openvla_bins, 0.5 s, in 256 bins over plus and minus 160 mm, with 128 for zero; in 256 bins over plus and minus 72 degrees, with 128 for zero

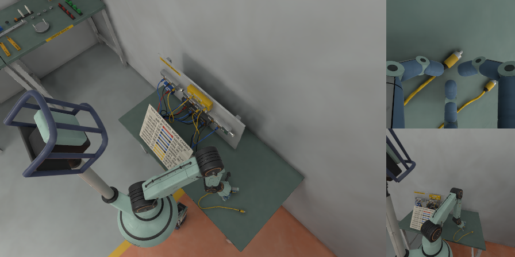R 241 392 1459, 58 36 73, 38 67 -64, 22, tips 0 -19 133, 16 10 132, -17 10 132. Base. Camera 2278, -2 -43 -90

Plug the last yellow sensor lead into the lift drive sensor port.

136 127 129 128 150 118 41 128 128 128 128 128 128 128 128 128 128 128 128
